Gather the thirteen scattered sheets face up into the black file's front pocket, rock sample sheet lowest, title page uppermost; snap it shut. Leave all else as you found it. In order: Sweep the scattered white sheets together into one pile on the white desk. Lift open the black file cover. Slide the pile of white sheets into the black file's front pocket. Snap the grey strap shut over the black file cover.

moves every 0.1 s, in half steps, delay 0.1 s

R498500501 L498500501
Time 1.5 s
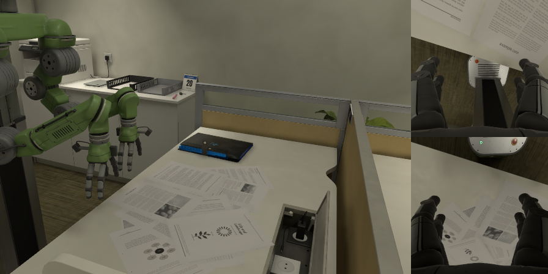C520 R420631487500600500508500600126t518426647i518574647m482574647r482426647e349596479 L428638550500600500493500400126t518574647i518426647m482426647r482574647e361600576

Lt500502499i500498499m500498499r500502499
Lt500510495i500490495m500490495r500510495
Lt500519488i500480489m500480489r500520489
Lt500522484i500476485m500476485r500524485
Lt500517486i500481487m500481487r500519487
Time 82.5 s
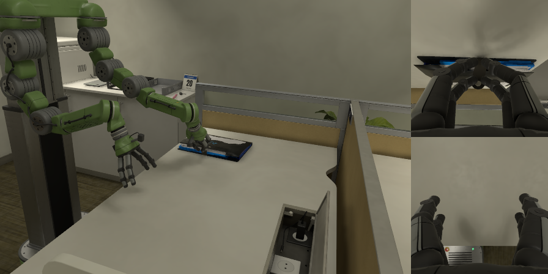C520 R445637516544588484465500406126t518426647i518574647m482574646r482426646e347600554 L500646610523582553408500540004t518510647i518490646m482489646r482510646e422577618

hold
L506490523500502500500
L512480543
L517476554
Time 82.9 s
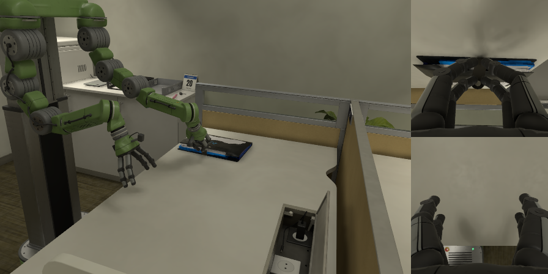C520 R445637516544588484465500406126t518426647i518574647m482574646r482426646e347600554 L501645613523582553409500540004t518510647i518490646m482489646r482510646e421579620

L518478551
L517480546498500501500
L516484545496500501500
L519490545492500503500
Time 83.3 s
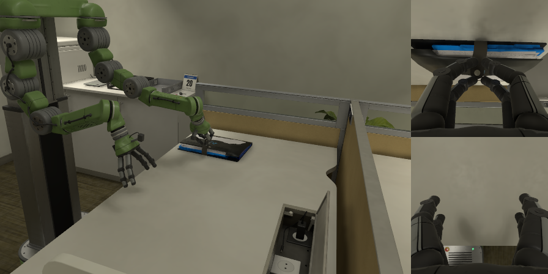C520 R445636516544588484465500406126t518426647i518574647m482574646r482426646e347600554 L505641622523583552409500541004t518510647i518490646m482489646r482510646e422579625

L518500548489500505500
L519506545483500507500
L517514542480500509500
L513520537478500510500
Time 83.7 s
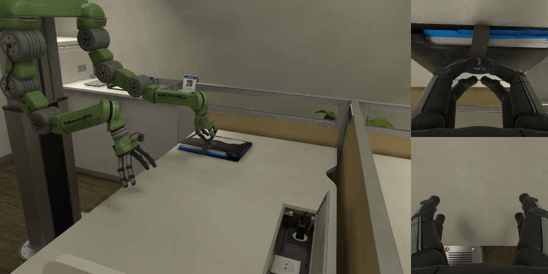C520 R445637516544588484465500406126t518426647i518574647m482574646r482426646e347600554 L509642631519588543409500541004t518510647i518490646m482489646r482510646e425578632

L513526533477500509500
L509528528478500508500
L506530523481500508500
L504532517485500506500
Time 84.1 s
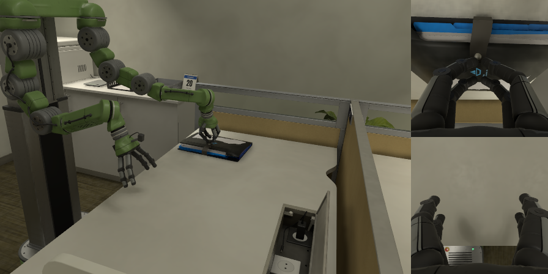C520 R445636516544588484465500406126t518426647i518574647m482574646r482426646e347600554 L512647637513595530409500540004t518510647i518490646m482489646r482510646e429577637

L502534513491500504500
L500532507494502502500
L493532505
L487542506i500496503
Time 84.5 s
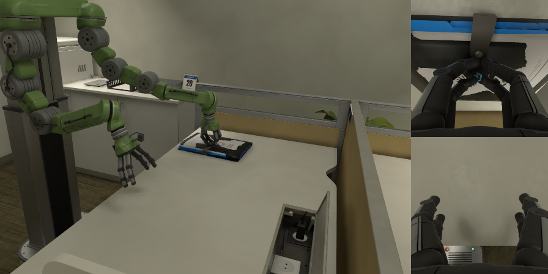C520 R444636516544588484465500406126t518426647i518574647m482574646r482426646e347600554 L513652639511597523409501541001t518510647i518493644m482489646r482510646e432576639

L485554506i500495504
L485560506i500494504
L483566507t500498500i500497503m500504499r500497499
L483566507t500495499i500502501m500509497r500492497
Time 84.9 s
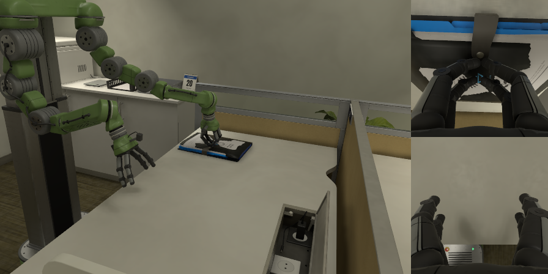C520 R443636516545588484465500406126t518426647i518574647m482574646r482426646e348600554 L513653639513597522409503541001t518510646i518493643m482490646r482510646e433575640

Lt500492497i500507499m500512494r500487494
hold
Lm500508496r500491496
L485558506
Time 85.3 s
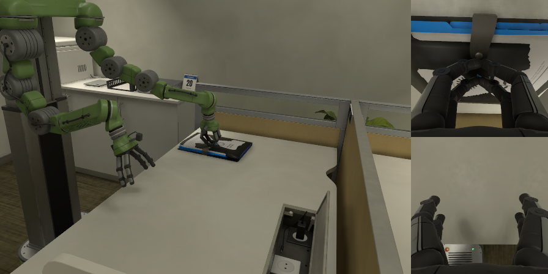C520 R443636516545588484465500406126t518426647i518574647m482574646r482426646e347600554 L513653639512597521409503542000t517507643i518496640m482494644r482506645e433575640

L486544505507498503500
L488524504
L491500504
L492474503i500504501
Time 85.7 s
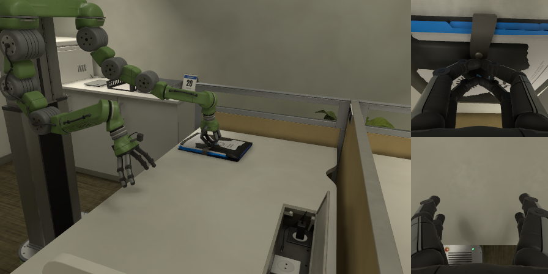C520 R445637516544588484465500406126t518426647i518574647m482574646r482426646e348601554 L513653639511597522409501541000t518507644i518495642m482494644r482506645e432576640

L490446500t501498500i500501501m500505498r500495498
L487420495t501503501i500495503m500497501r500503501
L468414488t500512502i500486504m500487502r500513502
L449416479t500505501i500492503m500493502r500507502
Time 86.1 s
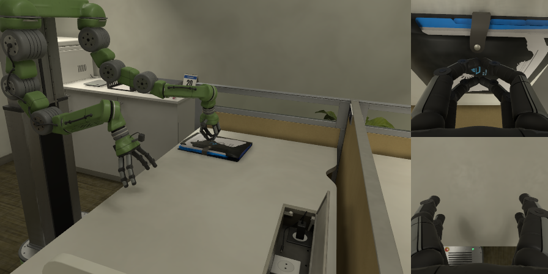C520 R445636516544588484465500406126t518426647i518574647m482574646r482426646e347600554 L510640638511597523409501541006t519512646i518490645m482490646r482510646e427576639

L425426469t500507501i500491501m500491501r500509501
L407436464t500502500i500497500m500497500r500504500
L396452465t500508500i500492500m500492500r500508500
L398466471t500512500i500488500m500488500r500512500
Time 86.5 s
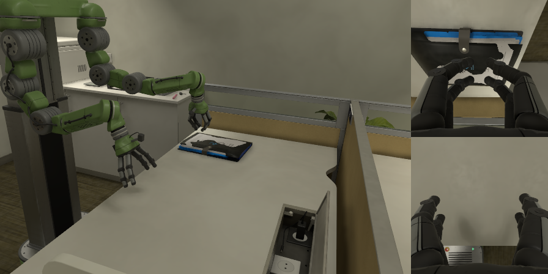C520 R445636516544588484465500406126t518426647i518574647m482574646r482426646e347600554 L493627632512596523409501541021t518519647i518482647m482482646r482519647e412578639

L418478479t500515500i500484500m500484500r500516500
L442488486t500517500i500482500m500482500r500518500
L471496493t500517500i500482500m500482500r500518500
Lt500511500
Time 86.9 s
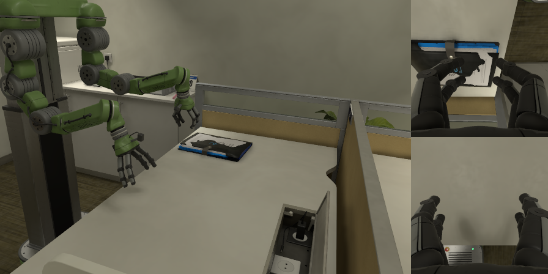C520 R445636516544588484465500406126t518426647i518574647m482574646r482426646e347600554 L480624628512596524409501541062t518540647i518461647m482461647r482539647e402579639

hold
hold
hold
hold
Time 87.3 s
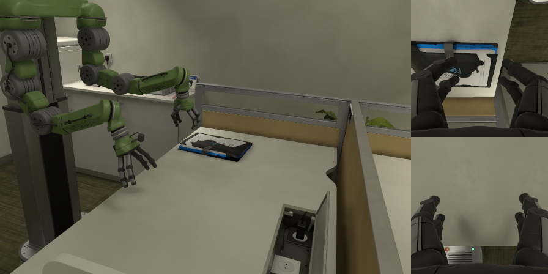C520 R445636516544588484465500406126t518426647i518574647m482574646r482426646e347600554 L481624628511597524409500541074t518545647i518455647m482455647r482545647e402579639

hold
hold
hold
hold
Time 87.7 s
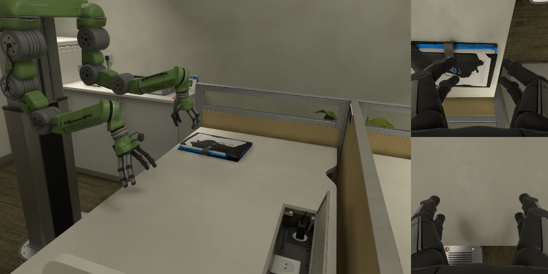C520 R445636516544588484465500406126t518426647i518574647m482574646r482426646e347600554 L481624628511597524409500541074t518545647i518455647m482455647r482545647e403579639

hold
hold
hold
hold
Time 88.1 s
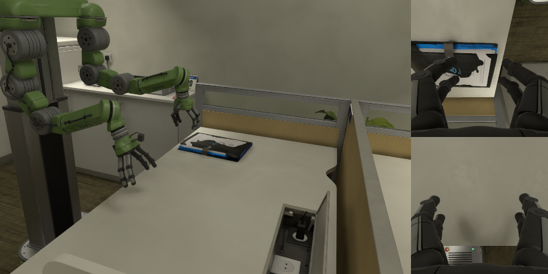C520 R445636516544588484465500406126t518426647i518574647m482574646r482426646e347600554 L480624628511597524409500541074t518545647i518455647m482455647r482545647e403579639

done
